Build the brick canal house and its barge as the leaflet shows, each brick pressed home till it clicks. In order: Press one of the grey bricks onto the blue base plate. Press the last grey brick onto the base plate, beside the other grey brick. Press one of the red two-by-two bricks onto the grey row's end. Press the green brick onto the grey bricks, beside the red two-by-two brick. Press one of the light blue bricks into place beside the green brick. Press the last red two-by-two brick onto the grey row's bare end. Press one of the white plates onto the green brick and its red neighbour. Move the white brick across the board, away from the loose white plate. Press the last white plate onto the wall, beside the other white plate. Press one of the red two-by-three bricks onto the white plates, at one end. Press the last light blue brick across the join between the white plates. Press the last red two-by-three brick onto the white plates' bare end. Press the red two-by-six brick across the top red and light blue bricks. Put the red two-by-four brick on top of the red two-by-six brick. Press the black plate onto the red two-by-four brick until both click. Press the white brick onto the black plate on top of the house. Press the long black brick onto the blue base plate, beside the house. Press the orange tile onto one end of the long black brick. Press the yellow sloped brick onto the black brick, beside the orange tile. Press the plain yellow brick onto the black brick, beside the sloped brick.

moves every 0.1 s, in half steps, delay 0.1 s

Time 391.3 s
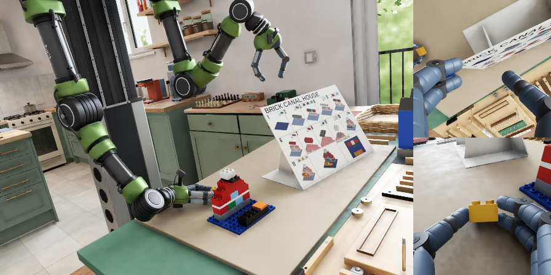C515 R485609482592524532533500405029t500479645i512525646m488523647e399523470 L551524510500600500600500504045t500532646i512470646m488469647e479523547

hold
hold
Rt500502500
Rt500501500i500499500m500499500
Rt500499500i500501500m500501500
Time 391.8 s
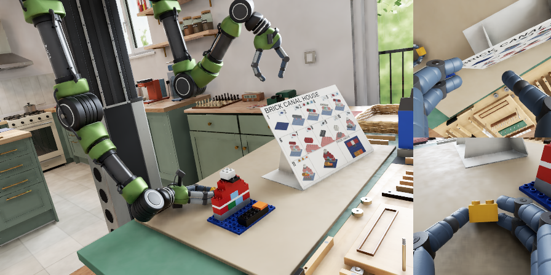C515 R485609481592524532533500405029t500478645i512525646m488523647e399523470 L551524510500600500600500504045t500532646i512470646m488469647e479523547

Rt500498500i500503500m500503500
Rt500497500i500504500m500504500
Rt500496500i500505500m500505500
Rt500492500i500506500m500506500
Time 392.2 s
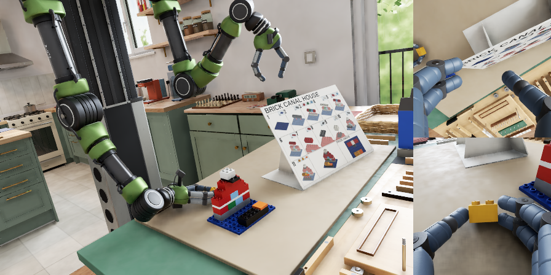C515 R485609481592524532533500405033t500476646i512527646m488525647e399523470 L551524510500600500600500504045t500532646i512470646m488469647e479523547

Rt500493500i500503501
Ri500501500
hold
Rt500499500
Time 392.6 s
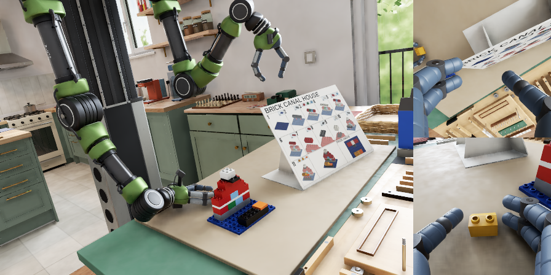C515 R485609481592524532533500405046t500468646i512531647m488531647e399523470 L551524510500600500600500504045t500532646i512470646m488469647e479523547

hold
Ri500501500
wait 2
R499472503
R499448503497500499500
R499442503481496500500
R498454501463490502500
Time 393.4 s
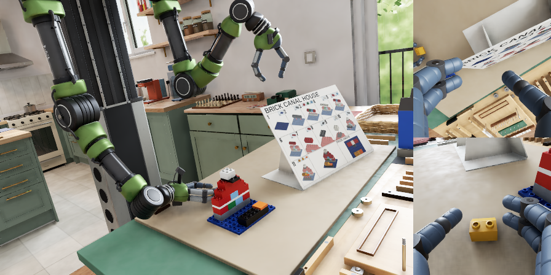C515 R485606481592524532533500405047t500468646i512532646m488531647e394523473 L551524510500600500600500504045t500532646i512470646m488469647e479523547

R499468498446484504500
R501476496438480505500
R502480495434476506500
R501482497432472507500
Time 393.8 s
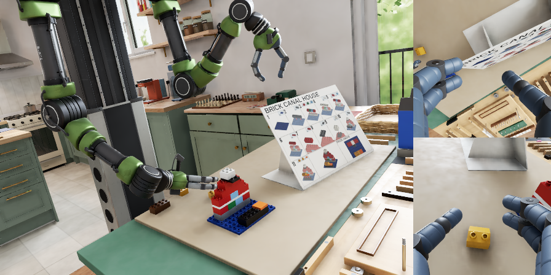C515 R485599481588535531541475412047t500468646i512532646m488531647e382523480 L551524510500600500600500504045t500532646i512470646m488469647e479523547

R501484497434470506500
R499486498435466508500
R501488497437464507500
R501488497439462509500
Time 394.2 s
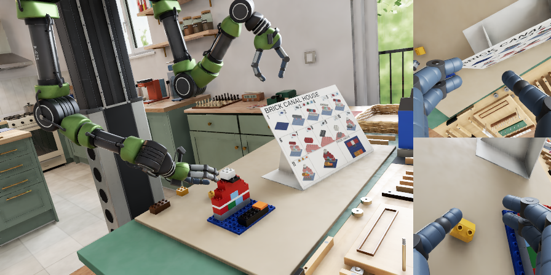C515 R485597481581551529556446437047t500468646i512532646m488531647e377522480 L551524510500600500600500504045t500532646i512470646m488469647e479523547

R501490497441460508500
R501490497442458510500
R502492499442454510500
R504492499445452511500
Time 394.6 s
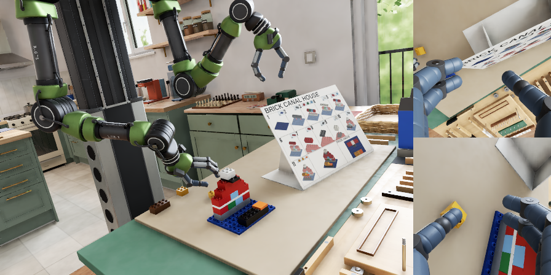C515 R485595480571565527570433475047t500468646i512532646m488531647e377522477 L551524510500600500600500504045t500532646i512470646m488469647e479523547

R504492499447450512500
R501494497450450513500
R501494497451448513500
R501496497456446513500
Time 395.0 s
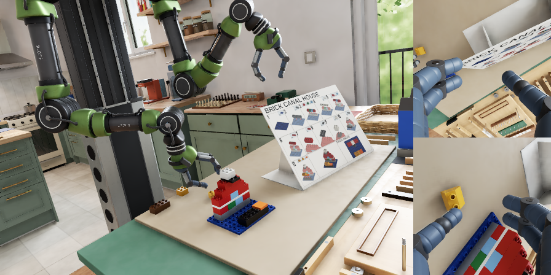C515 R486595479559577523575437519047t500468646i512532646m488531647e382523475 L551524510500600500600500504045t500532646i512470646m488469647e479523547

R502496499458444513500
R502498499458442515500
R502498499461440516500
R502498499464438517500
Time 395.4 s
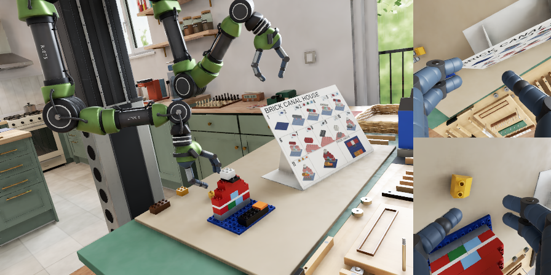C515 R486594479545587519566453559047t500468646i512532646m488531647e387523474 L551524510500600500600500504045t500532646i512470646m488469647e479523547

R501498497468438518500
R501500497470436517500
R501500497472436518500
R502502499475434519500
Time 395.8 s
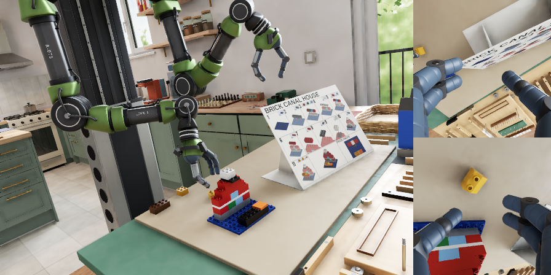C515 R486594478529595514541474587047t500468646i512532646m488531647e393523474 L551524510500600500600500504045t500532646i512470646m488469647e479523547

R502502499478434521500
R504502499481434519500
R501504497484434520500
R501504497486438520500
